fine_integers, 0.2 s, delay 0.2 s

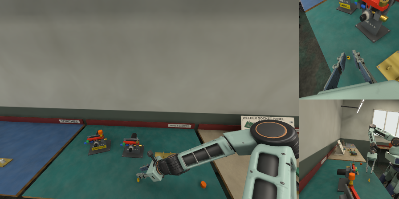R 350 273 95, 16 63 -76, 97 -24 0, 27. Base. Camera 10 153 770, 88 18 -44, 20 -98 0
35038,27328,9492,-20517,-16038,-7600,2723,0,0,0

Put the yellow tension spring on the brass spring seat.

34007,27502,6595,-19379,-17087,-7106,2724,4,26,6
